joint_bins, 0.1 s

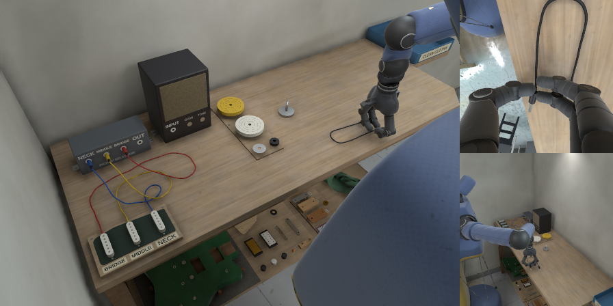R joints 120 57 -131 134 -74 -1 163, 531 -372 32, 0 -10 -99, 100 -4 0, 0, tips 0 -14 158, 15 9 159, -15 10 161. Torso joints 652. Base. Camera -107 420 821, 65 -26 -71, -37 -93 0

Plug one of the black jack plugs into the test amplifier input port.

129 128 128 129 127 129 128 0 128 128 128 128 128 128 128 128 128 128 128 128 128
